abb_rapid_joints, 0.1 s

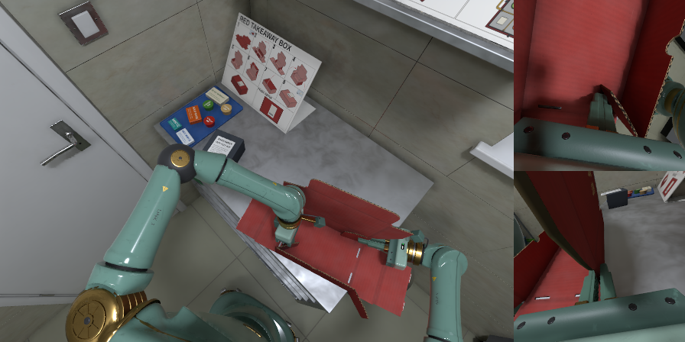R joints 52 33 -36 61 151 -107 123, 539 -173 892, -14 93 -33, 99 15 0, 5. L joints 107 18 -118 98 130 -64 0, 425 18 875, -21 -23 -95, -97 -5 22, 0. Torso joints 291. Base. Camera 253 7 1670, 38 26 -89, 51 -86 -4
T_ROB_R: MoveAbsJ [52.3,32.7,-36.2,60.8,151.0,-107.0,123.2], vmax, fine, tool0;
T_ROB_R: g_MoveTo 5.5;
T_ROB_L: MoveAbsJ [107.1,17.6,-118.1,97.7,129.9,-63.9,-0.3], vmax, fine, tool0;
T_ROB_L: g_MoveTo 0.0;
Set_torso [291.0];
Set_base [0.0,0.0,0.0];

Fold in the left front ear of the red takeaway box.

T_ROB_R: MoveAbsJ [52.2,32.7,-36.4,60.8,150.6,-107.0,123.1], vmax, fine, tool0;
T_ROB_R: g_MoveTo 1.1;
T_ROB_L: MoveAbsJ [107.1,14.9,-117.8,99.1,129.3,-62.6,3.2], vmax, fine, tool0;
T_ROB_L: g_MoveTo 0.3;
Set_base [0.0,-0.1,0.0];
